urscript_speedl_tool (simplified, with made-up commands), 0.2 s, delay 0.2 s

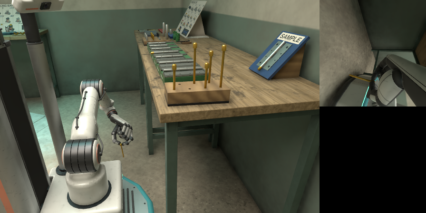R -253 808 1146, -11 66 -74, 99 -1 -16, 0, tips 25 52 155, 26 79 157, 9 63 91, -15 60 81, -31 59 74. Base. Camera 1118, -1 43 90, 100 2 0

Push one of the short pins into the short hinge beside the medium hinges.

speedl(in_tool([-0.046, -0.036, -0.006, -0.01, -0.20, -0.01]), a=5)
rq_move(254)
set_thumb([0.000, 0.000, 0.000])
set_index([0.000, 0.000, 0.000])
set_middle([0.000, 0.000, 0.000])
set_ring([0.000, 0.000, 0.000])
set_little([0.000, 0.000, 0.000])
set_base([0.000, 0.000, 0.00])
